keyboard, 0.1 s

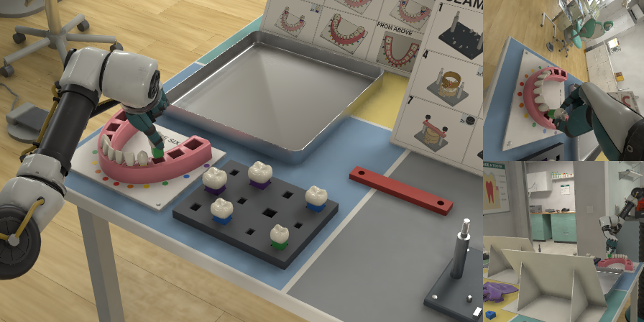R -169 793 1117, 31 94 14, -41 0 91, 10, tips 15 29 124, 16 63 125, 6 45 63, -10 43 56, -22 42 51. Base. Camera 884, -1 60 80, 100 2 0

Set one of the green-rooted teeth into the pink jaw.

> x10
